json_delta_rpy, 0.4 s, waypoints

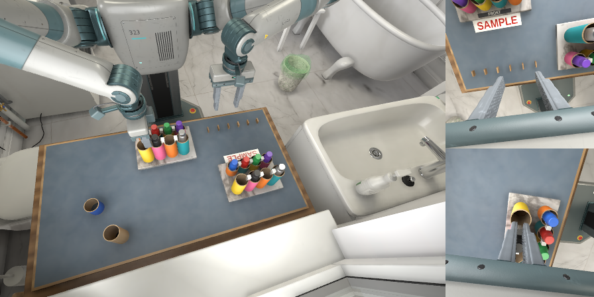R 504 -103 138, 0 1 -100, -100 5 0, 11. L 453 189 185, 0 0 -100, -5 -100 0, 64. Base. Camera 901 -46 778, -42 24 -88, 32 94 11

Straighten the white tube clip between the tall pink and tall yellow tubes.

{"right": {"position": {"x": 0.1, "y": -0.3, "z": 1.0}, "rotation": {"roll": -0.1, "pitch": 0.2, "yaw": 0.0}, "grip": 0.00}, "left": {"position": {"x": 1.0, "y": 0.1, "z": -0.3}, "rotation": {"roll": 0.2, "pitch": 0.1, "yaw": 0.3}}, "base": {"forward": 0.0, "left": -0.1, "turn_left": 0.0}}
